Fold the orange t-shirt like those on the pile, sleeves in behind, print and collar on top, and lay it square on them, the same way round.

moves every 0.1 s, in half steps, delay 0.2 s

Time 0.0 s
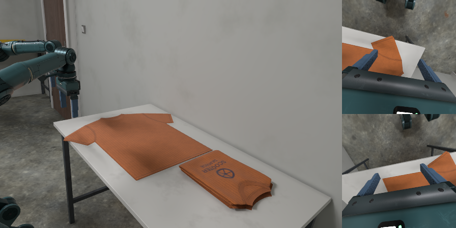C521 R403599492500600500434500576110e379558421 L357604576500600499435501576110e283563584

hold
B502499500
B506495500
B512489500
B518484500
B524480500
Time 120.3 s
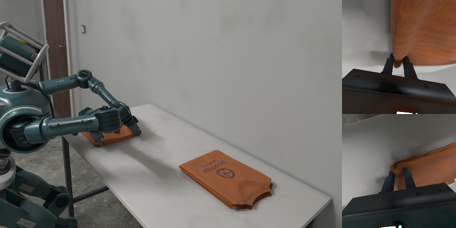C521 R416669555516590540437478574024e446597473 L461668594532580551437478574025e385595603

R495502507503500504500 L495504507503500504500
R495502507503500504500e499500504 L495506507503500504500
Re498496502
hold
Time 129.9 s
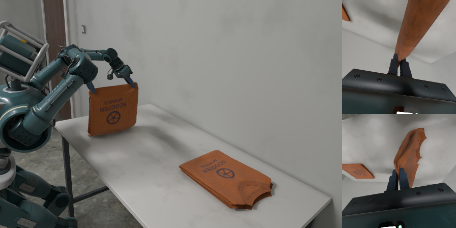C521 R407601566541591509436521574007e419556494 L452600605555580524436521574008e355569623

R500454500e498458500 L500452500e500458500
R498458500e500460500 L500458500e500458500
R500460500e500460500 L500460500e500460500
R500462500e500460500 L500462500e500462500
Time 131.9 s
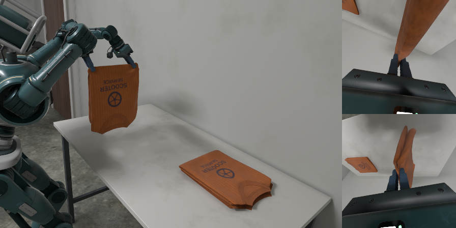C521 R407574566541591509436521574007e419529494 L452573605555580524436521574008e355542623

R510500498498500498500 L510500500497500496500
R520500498495500495500 L520500498493500495500
R528498499493500493500 L528500499493500493500
R530498498493500493500 L532498498493500493500
R532498498491500494500 L534498497490500492500
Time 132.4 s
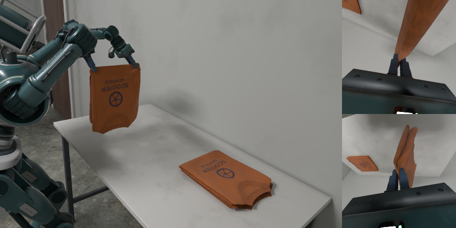C521 R410574566543590507437524574007e419529494 L455574605556580522437524574008e356543622

R536498497490500492500 L536500497490500490500
R540500498490500490500e490490502 L540498498490500490500
R540500498488500490500e482484499 L542498496490500490500
R542496496488500490500e486490503 L542498496488500490500
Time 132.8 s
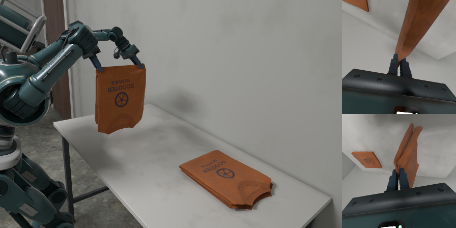C521 R419574565549587500439534571007e419529495 L464573605562577516439534571008e362546621

R544496496488500490500 L544500498488500488500
R546498497488500490500 L546498497488500488500
R546500497488500490500 L546498497488500488500
R544500498488500490500e489496508 L546498497488500488500
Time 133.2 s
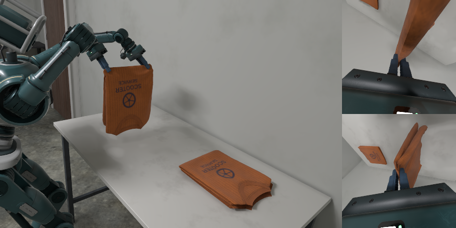C521 R429574565555583492442545568006e417529497 L474573604567573509442545568008e367550619

R544498498488500488500e481488508 L546500497488500488500
R544496498489500488500e488494511 L546498497488500488500
R546496497490500490500e496502511 L546496497488500490500
R544498498488500490500 L544498498490500490500
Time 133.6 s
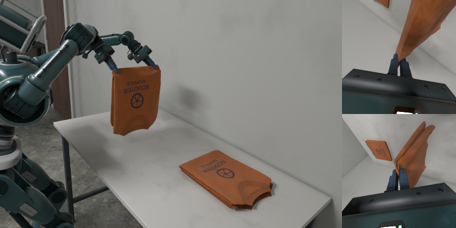C521 R438574565561578486445554564006e415528498 L483573604573569503445555564008e371554616

R540500496488500490500 L542498496490500490500
R538498497490500490500 L540498498490500490500
R536498497490500492500 L538498497490500490500
R535498499490500492500 L536498497490500490500
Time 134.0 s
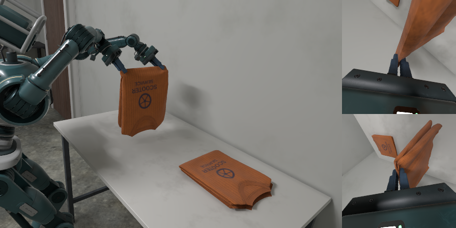C521 R449573564567571479450564558006e415530501 L494573604578563497450564558008e379559608

R531500500492500491500 L533498500492498491500
R526498499493500493500 L528496499493498493500
R522498498495500495500 L524498497493500495500
R512500498497500496500
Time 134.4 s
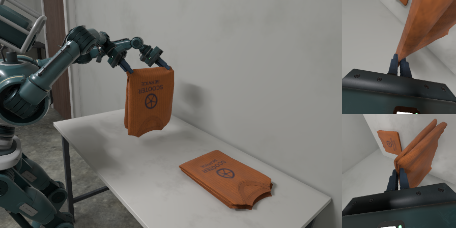C521 R456573564571566475454571554006e416531503 L501573603581558493454571554008e385562600

R504500499 L504500499
hold
hold
hold
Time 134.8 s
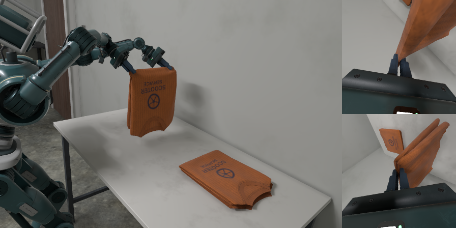C521 R458573564572564474455572553006e416532504 L503573603582557492455572553008e387563595

hold
hold
L502498500
hold
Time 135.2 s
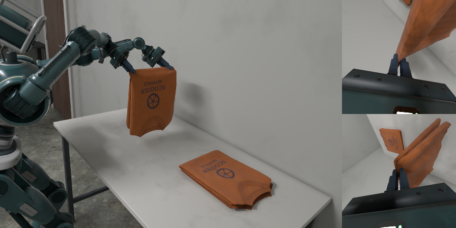C521 R458573564572565474455572553006e416532504 L503573603582557492455572553008e387563595

L500498500
hold
hold
hold
